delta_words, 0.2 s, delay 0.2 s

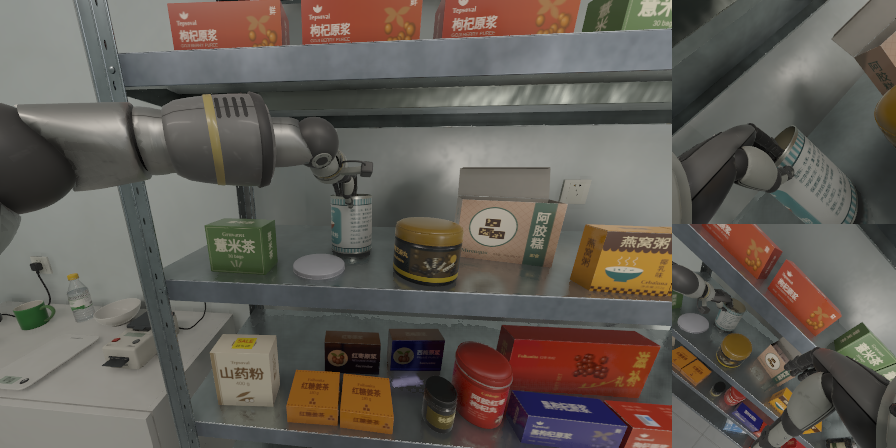R 292 -165 180, 0 100 0, 8 0 100, 81, tips 13 -10 103, 18 89 104, 3 90 105, -11 90 102, -24 88 86. L 33 85 512, 14 91 39, -30 42 -86, 0, tips 14 -40 102, 16 -52 105, 4 -49 104, -11 -53 102, -23 -63 91. Camera 213, 0 25 97, 100 0 0

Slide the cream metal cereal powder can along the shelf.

R right 0 L down 7 near 2 tipaway 0t500501500i500499500m500499500r500499500l500499500
